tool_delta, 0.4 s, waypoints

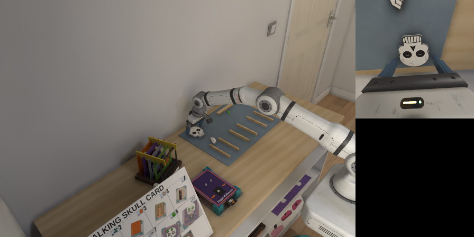R 37 1019 1273, -17 97 18, -71 0 -70, 96. Base. Camera 1049, -3 59 80, 100 5 0

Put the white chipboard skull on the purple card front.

R500500500500500500460 B500500500
